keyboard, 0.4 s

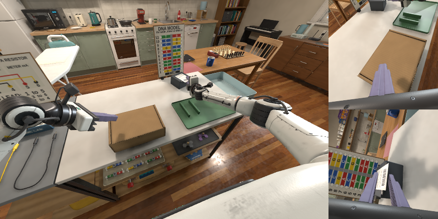R 178 435 732, -8 25 97, 17 96 -23, 30. L -225 375 314, 38 74 55, 83 0 -56, 0. Base. Head -17 46. Camera 520, 0 72 70, 100 0 0

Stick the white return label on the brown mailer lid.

R> a1 f2 w7
